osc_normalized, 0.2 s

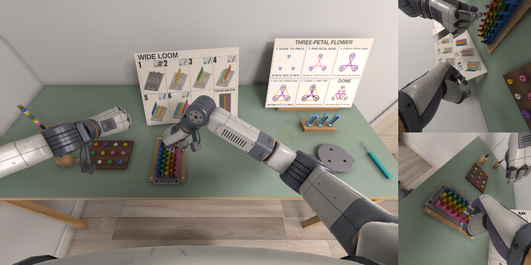R 475 76 60, 5 -11 -99, 0 99 -11, 4, tips 15 33 124, 16 61 126, 7 44 68, -9 40 63, -21 38 58. L 547 284 143, 74 26 -61, -34 94 0, 5, tips 15 -33 124, 15 -61 125, 7 -44 75, -10 -40 65, -21 -39 60. Base. Head 0 53. Camera 124 0 633, 61 0 -80, 0 -100 0

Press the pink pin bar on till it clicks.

[-0.001, -0.019, 0.004, -0.100, -0.017, -0.001, 0.91, 0.000, 0.000, 0.000, 0.000, 0.000, 0.000, 0.000, -0.001, 0.010, 0.000, -0.001, 0.009, 0.000, 0.000, 0.000, 0.000, 0.000, 0.000, 0.000, 0.000, 0.000, 0.90, 0.000, 0.000, 0.000, 0.000, 0.000, 0.000, 0.000, 0.000, 0.000, 0.000, 0.000, 0.000, 0.000, 0.000, 0.000, 0.000, 0.000, 0.000, 0.000, 0.000]
